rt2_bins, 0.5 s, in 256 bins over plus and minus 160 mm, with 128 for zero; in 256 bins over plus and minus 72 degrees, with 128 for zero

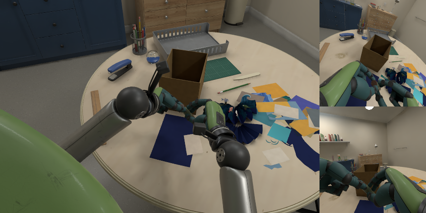R 546 -7 165, 27 76 -59, 91 0 42, 9, tips 15 33 124, 23 59 125, 6 56 125, -10 40 64, -22 40 57. L 535 21 186, 46 -62 -63, -65 -72 23, 3, tips 13 -34 124, 15 -61 125, 6 -45 63, -10 -43 56, -22 -41 51. Camera 73 -160 677, 62 34 -70, 47 -88 -1

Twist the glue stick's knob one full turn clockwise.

0 130 127 129 123 138 140 255 128 128 128 128 128 128 128 128 128 128 128 128 128 128 128 129 128 129 144 131 114 255 128 128 128 128 128 128 128 128 128 128 128 128 128 128 128
